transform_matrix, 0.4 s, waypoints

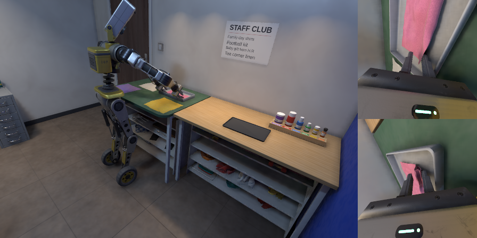R 565 -246 836, 70 9 -71, -70 -10 -71, 24. L 537 -36 836, 70 9 -70, -70 -9 -71, 24. Base. Camera -572 -1420 1451, 61 64 -47, 74 -67 6
right matrix: 0.135 -0.701 0.700 0.565 -0.991 -0.098 0.093 -0.246 0.004 -0.706 -0.708 0.836; gripper: 0.024
left matrix: 0.130 -0.698 0.704 0.537 -0.992 -0.091 0.092 -0.036 -0.001 -0.710 -0.704 0.836; gripper: 0.024
base: 0.000 0.000 0.000

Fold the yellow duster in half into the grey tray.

right matrix: 0.134 -0.701 0.700 0.521 -0.991 -0.098 0.092 -0.252 0.004 -0.706 -0.708 0.880
left matrix: 0.131 -0.698 0.704 0.493 -0.991 -0.092 0.094 -0.042 -0.001 -0.710 -0.704 0.879
